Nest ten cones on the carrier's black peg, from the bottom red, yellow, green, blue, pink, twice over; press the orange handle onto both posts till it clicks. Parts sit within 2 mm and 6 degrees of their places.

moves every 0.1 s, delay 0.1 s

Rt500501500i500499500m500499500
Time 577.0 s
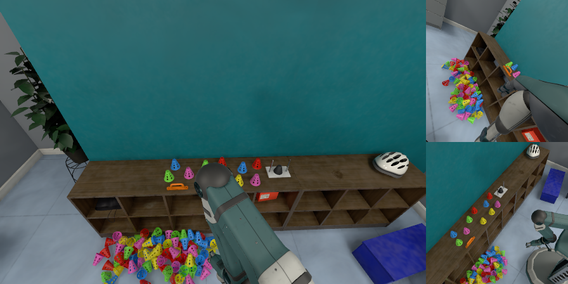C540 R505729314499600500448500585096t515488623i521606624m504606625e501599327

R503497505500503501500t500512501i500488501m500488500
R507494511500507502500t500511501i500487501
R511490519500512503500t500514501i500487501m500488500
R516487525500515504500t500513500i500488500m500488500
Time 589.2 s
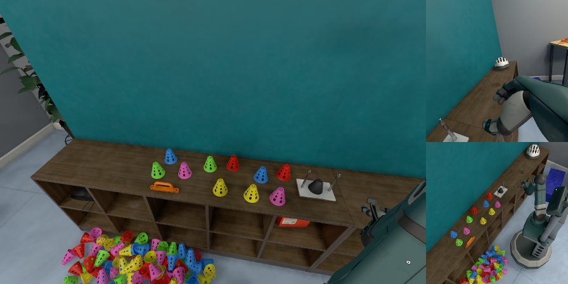C540 R643657341515559579598500481046t515516624i521577625m504578625e579547283

R500500500 B511501558
B510500550
B508500541
R500500500 B507500533
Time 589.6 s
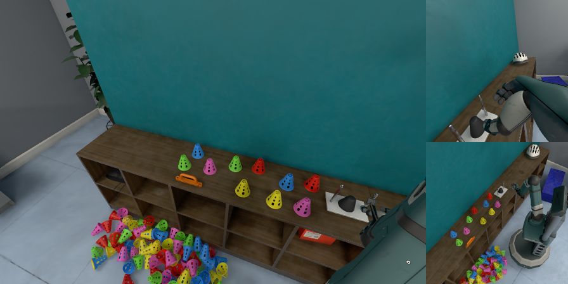C540 R643657341516559579598500481046t515516624i521577625m504578625e579547284

B505500524
R501500499 B503500515
hold
hold
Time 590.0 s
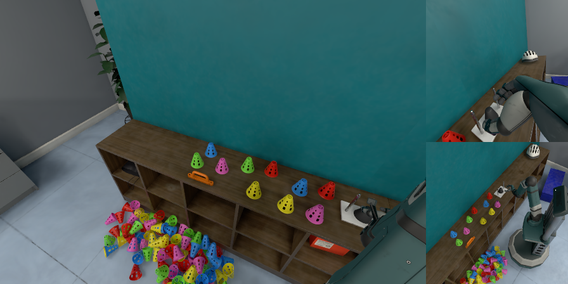C540 R643657341516559579598500481046t515516624i521577625m504578625e579547283

hold
hold
B500500500
hold
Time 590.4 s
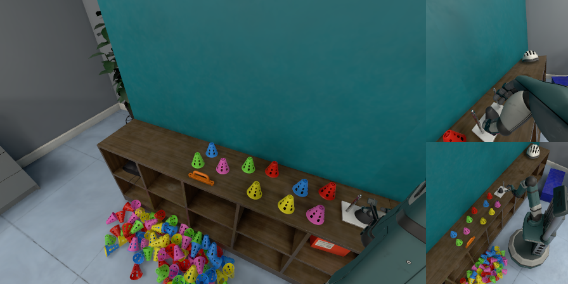C540 R643657341516559579598500481046t515516624i521577625m504578625e579547283

hold
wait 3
R493502510500497500500
R486505522500494500500
R479507533501492500500
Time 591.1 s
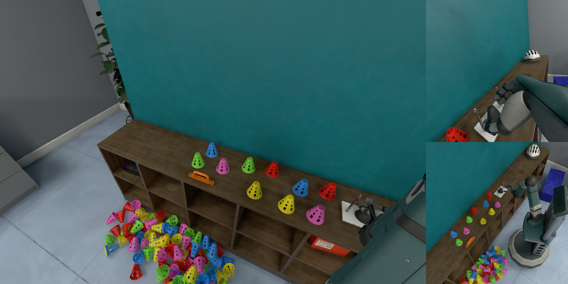C540 R641657344513559580599500484046t515516624i521577625m504578625e579547284

R474507539501490500500
R472508542500489500500
R471509543500489500500
R471509544501489500500
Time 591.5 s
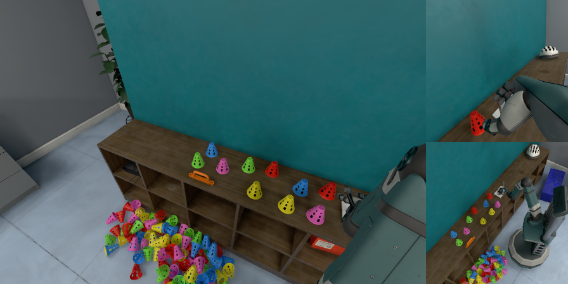C540 R631661360502559581600500498046t515516624i521577625m504578625e579550292

R470508544501490500500
R470508544501490501500
R470508544501490500500
R470509544501490500500
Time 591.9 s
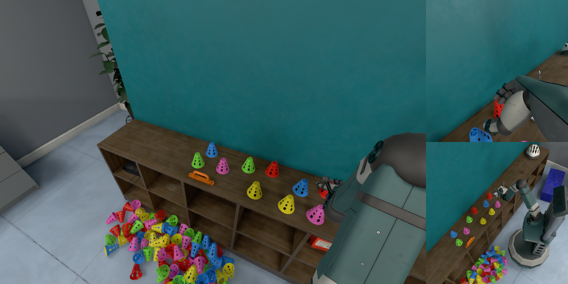C540 R618665379489558581599500513046t515516624i521577625m504578625e576555302

R470509544501491500500
R471508544501491500500
R471508543500491500500
R471510543500492501500
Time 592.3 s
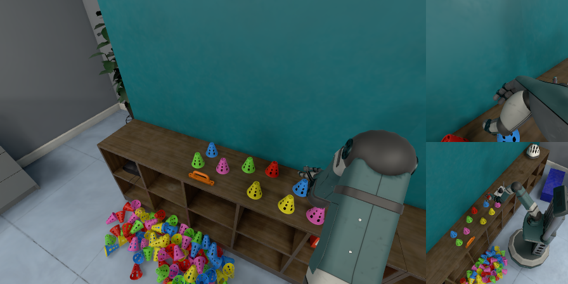C540 R605668398478557579596500527046t515516624i521577625m504578625e573561311

R471513542501492501500
R472516541501493500500
R475517537500493500500
R480515529500495500500
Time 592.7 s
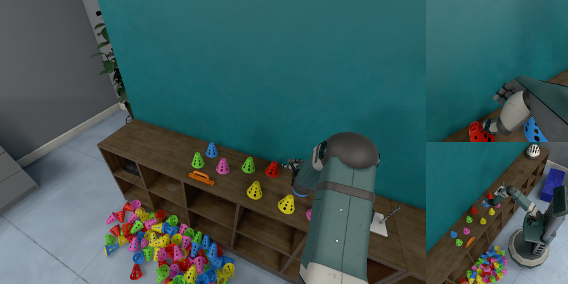C540 R595674413470556577593500536046t515516624i521577625m504578625e569570321

R486512520500497500500
R493507511
hold
R500500500500500500500
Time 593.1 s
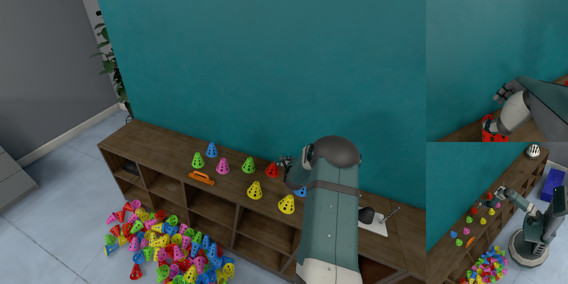C540 R588679423466557575591500541046t515516624i521577625m504578625e567576327

hold
hold
R497509507501499500500
R494518513
R494522513500498500500
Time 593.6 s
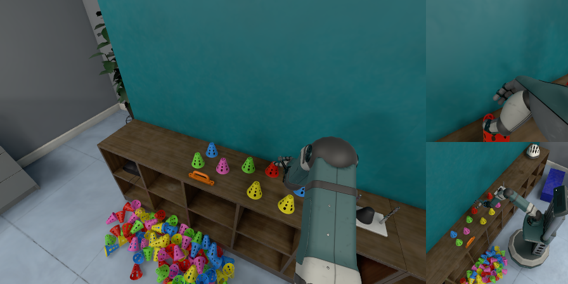C540 R587682425465556575591500542046t515516624i521577625m504578625e567578328

R496520509t500505500i500495500m500496500
R498518506
R499516503t500505500i500495500m500496500
R500510501t500504500i500495500m500496500
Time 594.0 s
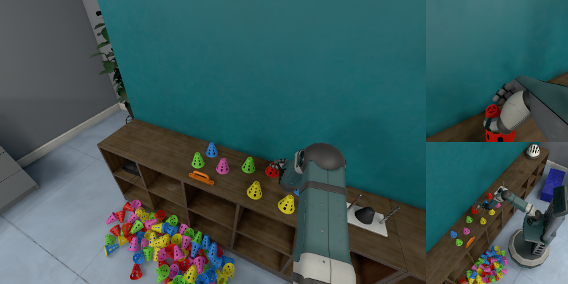C540 R585690428464556574590500543038t515520624i521573625m504574625e566586332

Rt500503500i500496500m500496500
Rt500499500i500495500m500496500
Ri500495500m500501500
Ri500495500
